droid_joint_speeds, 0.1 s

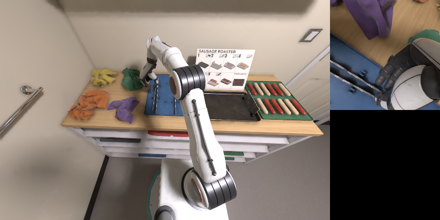R joints -22 45 58 -11 86 -97, 677 278 940, 0 -39 -92, -1 92 -39, 13, tips 21 49 176, 34 83 178, 9 84 178, -14 57 94, -30 55 84. Torso joints 477. Base. Head 3 53. Camera 16 162 1535, 60 3 -80, 5 -100 0

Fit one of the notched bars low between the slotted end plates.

[-0.02, 0.07, 0.23, 0.16, -0.37, 0.08, 0.91, 0.000, 0.000, 0.000, 0.000, 0.000, 0.000, 0.000, 0.000, 0.000, 0.000, 0.000, 0.000, 0.000, 0.000, 0.000, -0.001, 0.000, 0.000, 0.00, 0.00, 0.00]
